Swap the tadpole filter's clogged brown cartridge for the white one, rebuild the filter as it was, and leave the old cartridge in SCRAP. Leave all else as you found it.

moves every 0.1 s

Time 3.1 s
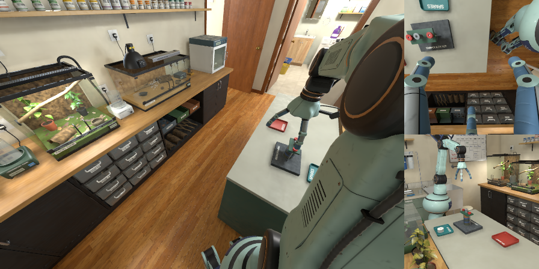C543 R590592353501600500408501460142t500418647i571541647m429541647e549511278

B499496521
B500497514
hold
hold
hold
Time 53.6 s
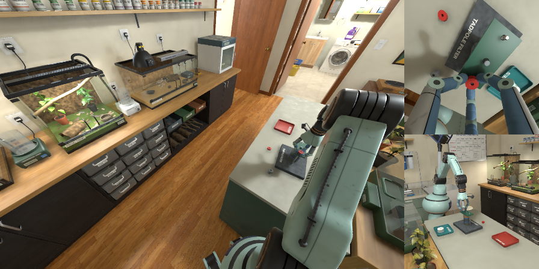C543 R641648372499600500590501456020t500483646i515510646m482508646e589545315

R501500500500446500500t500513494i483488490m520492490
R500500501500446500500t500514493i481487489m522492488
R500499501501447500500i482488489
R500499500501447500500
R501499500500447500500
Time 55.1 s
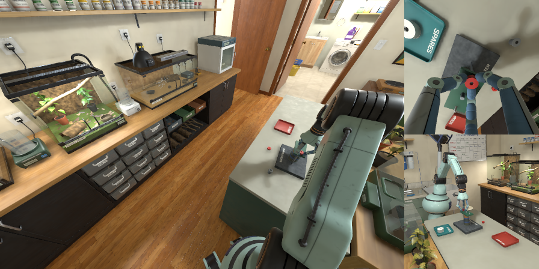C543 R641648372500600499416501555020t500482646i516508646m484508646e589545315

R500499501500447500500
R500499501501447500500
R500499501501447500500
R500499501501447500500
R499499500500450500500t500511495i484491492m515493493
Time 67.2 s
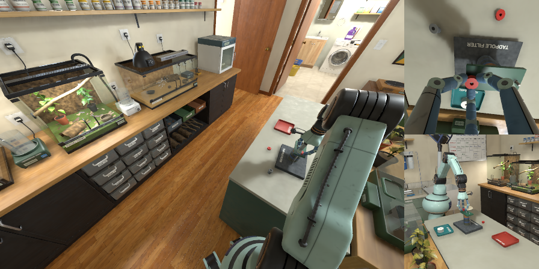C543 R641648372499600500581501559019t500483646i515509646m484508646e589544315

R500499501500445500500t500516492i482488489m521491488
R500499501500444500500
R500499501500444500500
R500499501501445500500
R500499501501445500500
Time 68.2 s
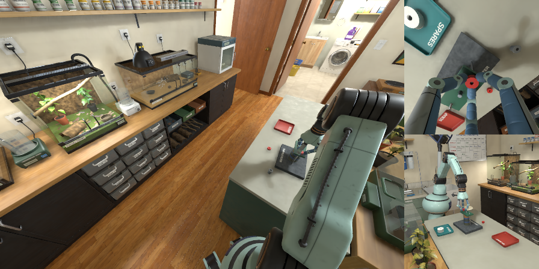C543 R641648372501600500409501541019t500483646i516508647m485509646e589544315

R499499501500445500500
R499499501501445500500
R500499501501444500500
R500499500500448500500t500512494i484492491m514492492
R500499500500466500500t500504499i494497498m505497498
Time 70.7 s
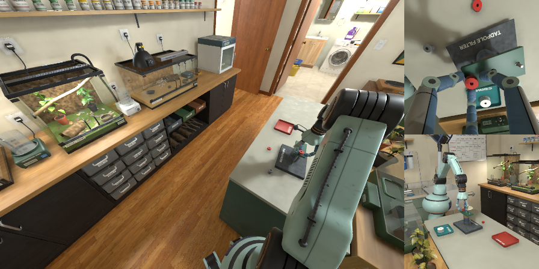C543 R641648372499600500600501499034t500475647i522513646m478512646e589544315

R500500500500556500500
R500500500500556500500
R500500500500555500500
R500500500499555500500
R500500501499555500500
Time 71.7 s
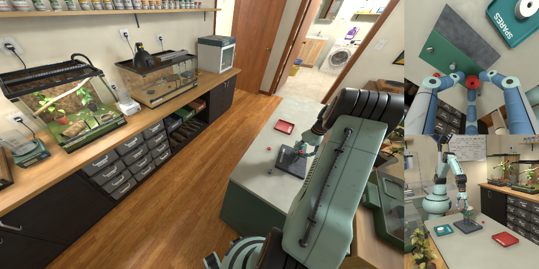C543 R641648372500600501454501411030t500478647i520512646m480512646e589544315

R500499500500514500500t500505500
R500500500500504500500t500505500i496498500m504498500
Rt500505500i496498500m504498500
Rt500505500i501500500m504498500
Rt500503498i496497498m504498498
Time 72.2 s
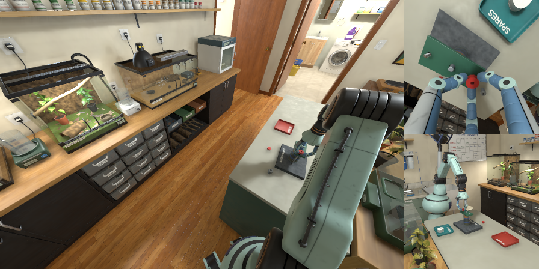C543 R641647372500600501448501415023t500483647i518511647m483510647e589544315

R500500500500496500500t500509495i488493494m511493494
R500500500500477500500t500511494i484491492m514491492
R500500500500456500500m513492493
R500500500500446500500i486491492m515493492
R500499500500445500500t500513493i485489491m517492490
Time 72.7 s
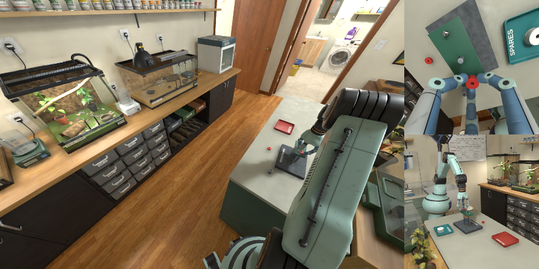C543 R641648372500600500511500401020t500483646i516510646m484508646e589544315

R500499500501445500500t500514493i483488490m519491489
R500500500501445500500t500515492i482488489m520491488
R501499500501444500500
R501499500500445500500i483488489
R501499500500444500500
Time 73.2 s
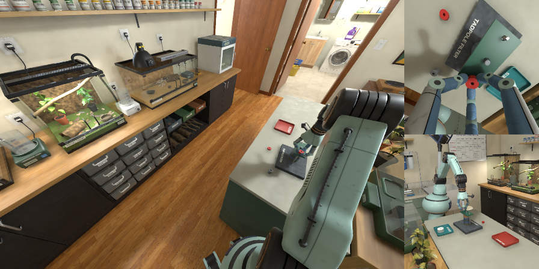C543 R641648372499600500591501459019t500484646i515510646m484508646e589544315

R501499501501444500500
R501499501501445500500
R501499501500445500500
R501499501500445500500
R501499501501445500500
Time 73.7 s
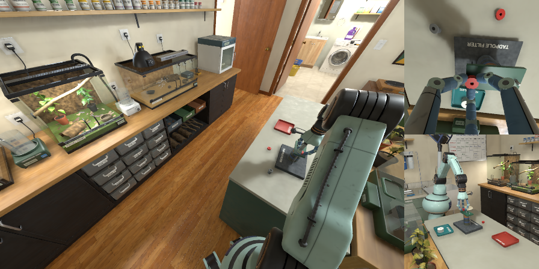C543 R641647372499600499581501559019t500483646i515509645m484508646e589544315

R500499501501444500500i484488490m520493489
R500499502500444500500
R500499502500444500500
R500499502501445500500
R500499501501445500500
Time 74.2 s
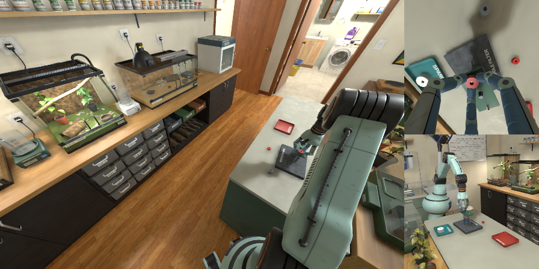C543 R641647372500600499490501599019t500483646i516508646m485508645e589544315

R499499501500445500500
R499499501500444500500
R499499501501444500500
R499499501501445500500
R499499501500445500500
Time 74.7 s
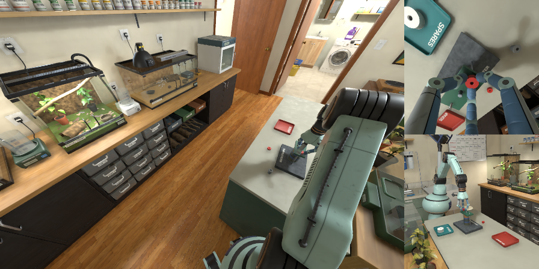C543 R641647372501600500409501541019t500483646i517508646m485509645e589544315

R499499501500444500500
R499499501500444500500t500516492i482490490m518491490
R499499500501445500500
R499499500501448500500t500512494i485493492m513493493
R500499500500466500500t500504498i495497498m505498498
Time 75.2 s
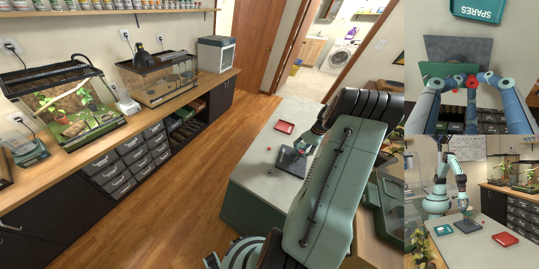C543 R641647372501600501416501447020t500483646i517509646m485509646e588544315

R500499500500489500500t500499500i501500500m499501500
R499499500500519500500t500497500i503500500m498502500
R500499500500543500500t500495500i504501500m496503500
R500500500500553500500
R500500500499556500500m498501500
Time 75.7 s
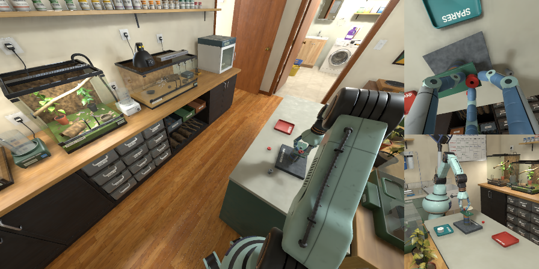C543 R641647372501600500400501502030t500478646i521510646m481512646e588544315

R500500500499556500500t500498500i500501500m499500500
R500500500500555500500t500498500i500502500m499500500
R500500500500555500500m498501500
R500500500500556500500
R500501500500555500500
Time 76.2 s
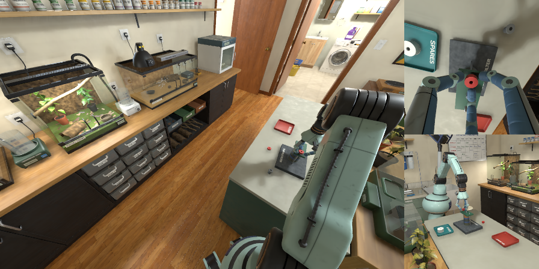C543 R641647372501600499452501588033t500476646i521512646m479512646e589544315

R500500500500555500500
R500500500500555500500
R500500500500555500500
R500500500500556500500
R500500500500556500500
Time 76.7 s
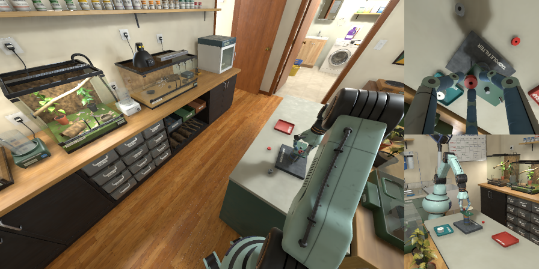C543 R641647372500600500551500586033t500476646i521512646m479513646e589544315

R500500500500556500500
R500500500499556501500
R500500500500556501500
R500500500500556500500
R500500500499555500500
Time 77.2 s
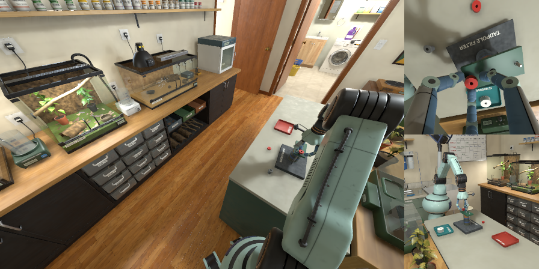C543 R641647372499600500600501498033t500476646i521512646m479513646e589544315

R500500500499555500500
R500500500500555500500
R500500500500555499500
R500500500500555500500
R500500500500555500500
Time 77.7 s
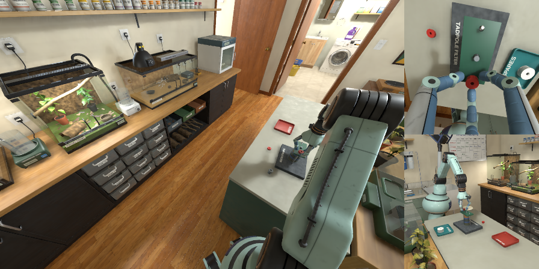C543 R641647372499600501549501413033t500476646i521512646m479513646e589544315

R500500500499555500500
R500500500499556500500
R500500500500555500500
R500500500500552499500t500504500i496498500m503498500
R500500500499534500500
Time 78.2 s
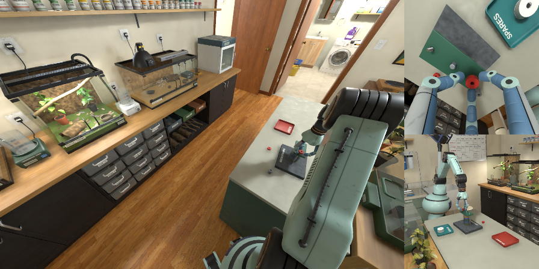C543 R641647372500600501454501411030t500477646i520511646m480512646e589544315

R500500500500514500500t500504500i496498500
R500500500500504500500t500504500i496498500m503498500
Rt500504500i500499500m503498500
R500500500500500500500t500504501i501500500m503498501
Rt500499500m503498500
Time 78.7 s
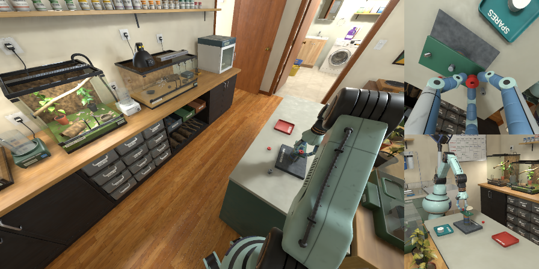C543 R641647372500600501448501415024t500482647i519510647m483510647e589544315

R500500500500496500500t500503498i493497497m504498498
R500500500500478500500t500508495i487493494m510494494
R500500500500459500500t500511496i486492494m511494494
R500500500500451500500t500511495i486491493m513493493
R500500500501449500500t500512495i485490492m515493492
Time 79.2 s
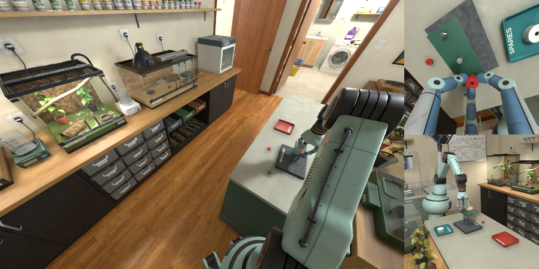C543 R641647372500600500506500400020t500483646i516510646m484508646e589544315

R500500500501449500500t500513493i484488490m517492490
R500499500500449500500t500515493i482487489m519491489
R500499501500449500500
R500500501500449500500
R501499500501448500500i483487489
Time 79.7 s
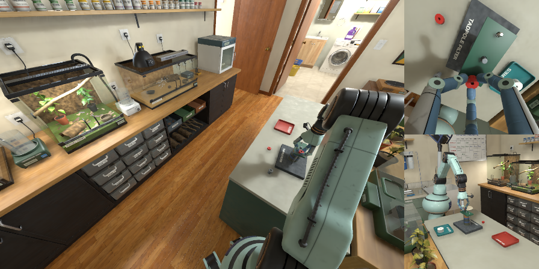C543 R641647372500600500585500448019t500484646i515510646m484508646e589544315

R501499501501449500500
R501500501500448500500
R501499501500449500500
R500499501500449500500
R500499501500448500500
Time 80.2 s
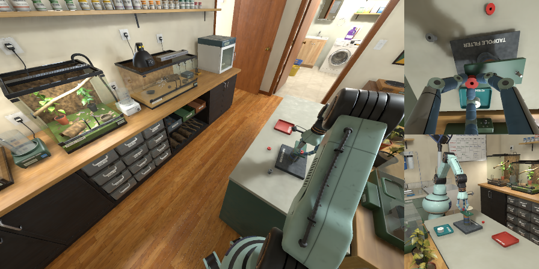C543 R641647372500600499591501541019t500483646i515510646m483508646e589544315

R501499501500448500500t500515492i484487490m520492489
R501500501501449500500
R500499501501449500500
R500499501500449500500
R500499501500448500500
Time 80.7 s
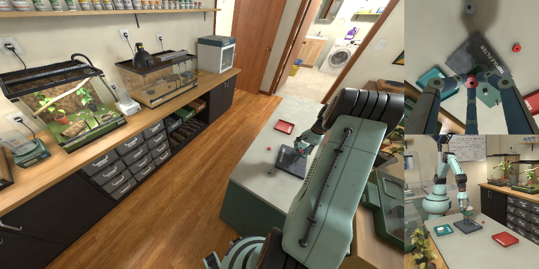C543 R641647372500600499517501598019t500483646i517508646m485509645e589544315

R500499501500449500500
R499498501500449500500m517491490
R499498501500449500500
R499498501500449501500
R500498501500452501500
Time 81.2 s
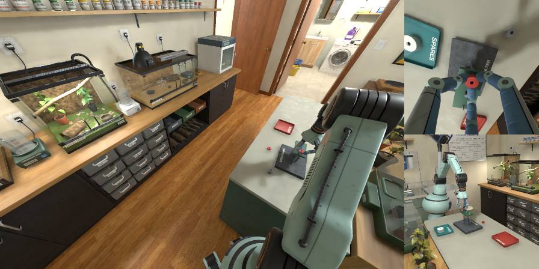C543 R641646372500600499429501571020t500483646i517508646m485509645e588544315

R500499500501470500500
R499500500501490500500
R499499500500498500500i481489489m516490490
hold
R500498501
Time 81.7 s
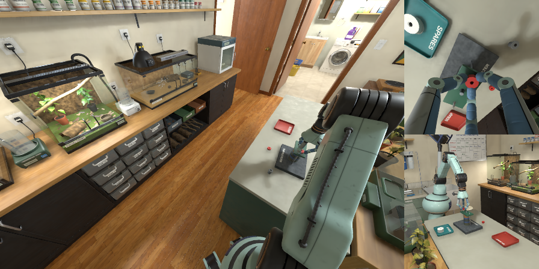C543 R641646372501600500418501557019t500483646i517508646m485508645e588543315

R500490500
R499482499500501500500
R498484493500503500500
R496494485500507500500
R494508475500513500500
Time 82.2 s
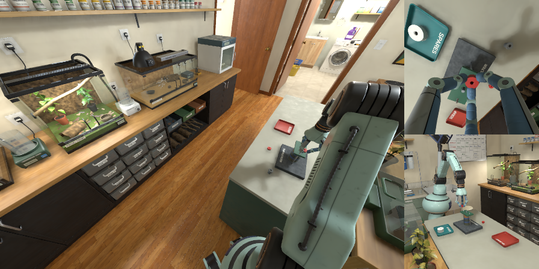C543 R640640368501600500423501563019t500483646i517508646m485508645e586539311

R492520466500519500500
R491529462499523500500
R491534462499524500500
R491538466500525500500i481489489m516489491
R492541468500525500500
